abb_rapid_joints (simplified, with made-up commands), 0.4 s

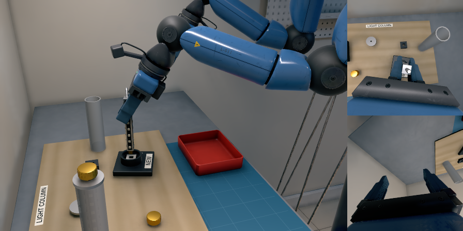R joints 17 -4 125 6 -94 -10, 472 -312 204, 47 -4 -88, 9 100 0, 94. L joints -23 16 90 -9 -76 -163, 611 33 156, 52 -5 -85, -10 -100 0, 19. Torso joints 790. Base. Camera 563 737 484, -9 -90 -43, -100 10 0
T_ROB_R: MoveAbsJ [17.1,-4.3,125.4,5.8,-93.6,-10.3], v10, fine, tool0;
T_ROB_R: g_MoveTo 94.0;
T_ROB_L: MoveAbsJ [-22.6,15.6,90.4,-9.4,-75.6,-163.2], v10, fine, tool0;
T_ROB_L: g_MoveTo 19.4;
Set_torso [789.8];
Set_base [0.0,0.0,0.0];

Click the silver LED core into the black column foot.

T_ROB_R: MoveAbsJ [17.1,-4.3,125.4,5.8,-93.6,-10.4], v10, fine, tool0;
T_ROB_L: MoveAbsJ [-22.4,15.1,89.4,-9.0,-73.7,-163.4], v30, fine, tool0;
T_ROB_L: g_MoveTo 0.0;
Set_base [-0.1,-0.1,0.0];
